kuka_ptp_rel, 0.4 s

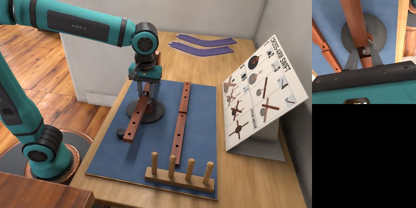R joints -6 -12 116 0 76 -76, 523 51 94, 0 0 -100, -99 13 0, 30. Camera 597 -616 609, -4 77 -64, 100 7 2

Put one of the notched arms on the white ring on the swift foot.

PTP_REL {A1 -0.01, A2 0.06, A3 0.36, A4 0.00, A5 -0.42, A6 0.01}
GRIP(19.5)
